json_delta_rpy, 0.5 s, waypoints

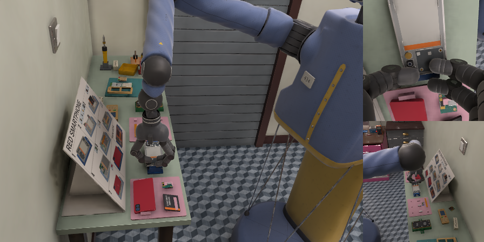R 719 -94 35, -5 3 -100, -90 43 6, 12, tips 0 -17 157, 15 17 160, -15 17 160. Camera 998 709 800, -35 -75 -56, -92 38 7

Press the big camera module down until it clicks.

{"arm": {"position": {"x": -0.6, "y": 0.0, "z": -2.1}, "rotation": {"roll": 0.0, "pitch": -0.3, "yaw": 0.0}, "grip": 0.09, "thumb": {"thumb_x": 0.0, "thumb_y": -2.8, "thumb_z": 4.3}, "index": {"index_x": 0.0, "index_y": 0.1, "index_z": -0.1}, "middle": {"middle_x": 0.0, "middle_y": 0.1, "middle_z": -0.1}}}
